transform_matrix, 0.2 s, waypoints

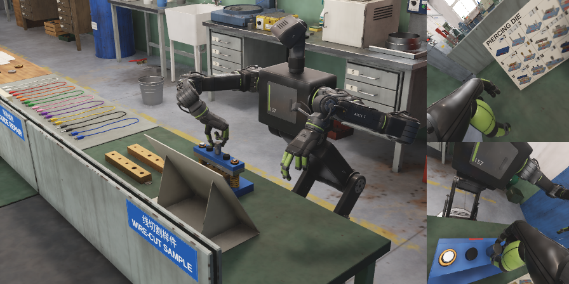R 437 3 172, 0 -2 -100, -84 54 -1, 11, tips 14 29 124, 15 65 125, 7 44 74, -10 40 65, -21 39 59. L 439 396 209, 0 0 -100, -100 -1 0, 68, tips 15 -5 124, 24 -88 126, 6 -89 125, -10 -40 66, -21 -39 59. Base. Camera 1504 1344 939, -56 -72 -41, -78 63 -3
right matrix: -0.545 -0.838 0.002 0.437 -0.838 0.545 -0.017 0.003 0.013 -0.011 -1.000 0.172; gripper: 0.011; thumb: 0.014 0.029 0.124; index: 0.015 0.065 0.125; middle: 0.007 0.044 0.074; ring: -0.010 0.040 0.065; little: -0.021 0.039 0.059
left matrix: 0.011 -1.000 -0.004 0.439 -1.000 -0.011 -0.001 0.396 0.001 0.004 -1.000 0.209; gripper: 0.068; thumb: 0.015 -0.005 0.124; index: 0.024 -0.088 0.126; middle: 0.006 -0.089 0.125; ring: -0.010 -0.040 0.066; little: -0.021 -0.039 0.059
base: 0.000 0.000 0.000

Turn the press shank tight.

right matrix: -0.819 -0.573 0.005 0.437 -0.573 0.819 -0.014 0.003 0.004 -0.014 -1.000 0.171; gripper: 0.000; thumb: 0.016 0.039 0.121; index: 0.017 0.052 0.122; middle: 0.006 0.044 0.071; ring: -0.010 0.040 0.063; little: -0.021 0.039 0.057
left matrix: 0.011 -1.000 -0.004 0.439 -1.000 -0.011 0.001 0.396 -0.001 0.004 -1.000 0.209; index: 0.024 -0.089 0.125
